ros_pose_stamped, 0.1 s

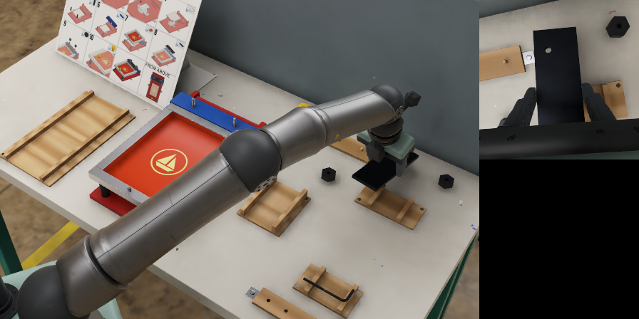R 773 161 75, 28 13 -95, 42 -91 0, 61. Base. Camera 78 -660 1121, 27 65 -71, 92 -39 0
pose: {position: {x: 0.7733, y: 0.1613, z: 0.0749}, orientation: {x: -0.964, y: -0.215, z: -0.155, w: 0.034}}
gripper: {position: 0.0611}
base: {forward: 0.0000, left: 0.0000, turn_left: 0.000}

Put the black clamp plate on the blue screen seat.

pose: {position: {x: 0.7431, y: 0.1916, z: 0.1133}, orientation: {x: -0.975, y: -0.144, z: -0.166, w: 0.023}}
gripper: {position: 0.0511}
base: {forward: -0.0001, left: 0.0002, turn_left: 0.000}
